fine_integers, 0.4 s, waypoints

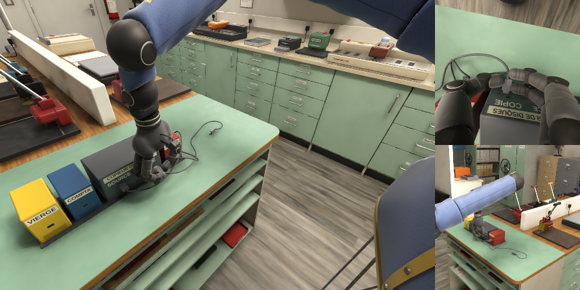R 695 -58 60, 1 -6 -100, 15 99 -6, 8, tips 0 -16 159, 15 11 160, -15 17 160. Camera 340 271 512, 36 -71 -61, -89 -46 1
69538,-5809,6044,2384,31113,-969,765,0,-1631,15859,1517,1107,15992,-1517,1659,16030

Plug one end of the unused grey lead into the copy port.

70687,-4928,4844,2379,31052,-879,0,0,-89,14908,1517,-118,15284,-1517,260,15325
